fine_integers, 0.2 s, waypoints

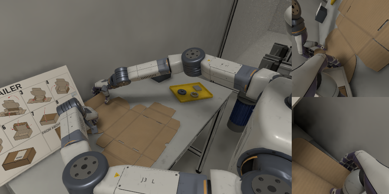R 806 -139 38, 17 -1 -99, 99 1 17, 57, tips 15 10 125, 21 82 125, 4 82 126, -12 82 121, -28 84 109. L 712 54 30, 34 2 -94, -3 100 1, 92, tips 15 9 124, 21 -96 125, 4 -99 126, -12 -109 120, -28 -118 91. Base. Camera 171 491 675, 41 -71 -57, -84 -54 7
80557,-13869,3760,21159,21415,1719,5700,1502,990,12454,2080,8212,12542,374,8168,12552,-1226,8161,12143,-2776,8398,10893,71181,5402,3000,-352,27917,245,9160,1486,914,12370,2074,-9605,12537,366,-9887,12551,-1209,-10949,11986,-2838,-11806,9131,0,0,0

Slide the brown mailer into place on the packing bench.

80662,-13775,5360,21154,21429,1713,5605,1468,1098,12420,2099,8148,12553,379,8237,12558,-1222,8201,12144,-2781,8415,10887,70074,5369,3999,-350,27936,215,9600,1491,1032,12365,2149,-10215,12502,369,-10526,12540,-1214,-10541,12140,-2843,-10328,10297,-1,-8,0
